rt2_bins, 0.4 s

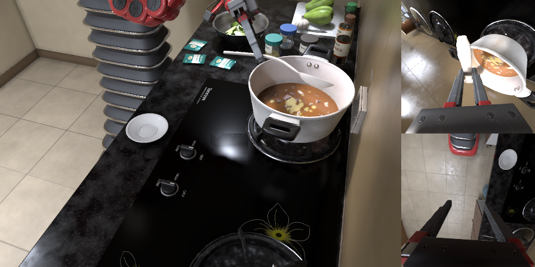R 601 116 380, 0 0 -100, 0 100 0, 80. L 308 640 225, 58 56 -59, -75 10 -65, 17. Camera 1010 768 665, -66 -27 -70, -34 94 -4

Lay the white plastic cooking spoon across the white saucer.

0 128 128 128 128 128 128 0 130 118 129 143 168 94 255
